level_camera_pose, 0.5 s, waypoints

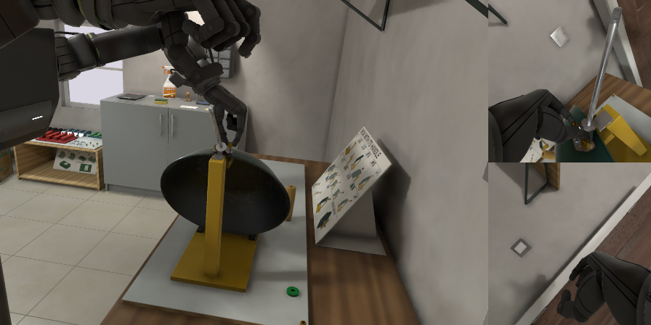R -6 30 354, 63 77 -10, 76 -64 -12, 10, tips 14 23 90, 14 56 92, 5 36 62, -9 34 55, -18 33 50. L -14 214 742, 6 100 -3, -98 6 20, 0, tips 12 -31 105, 13 -50 105, 6 -37 56, -9 -34 50, -18 -34 45. Base. Camera 538, 3 33 94, 100 -8 0
R498507339563577490576436488010t500500500i500500500m500500500r500500500l500500500 L497554436506600497402506520000t500500500i500500500m500500500r500500500l500500500 B500500500

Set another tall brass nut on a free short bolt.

R499508338563577490576436488010t500499501m500500499l500500499 L497555436506600499402506520001t501493498i501506498
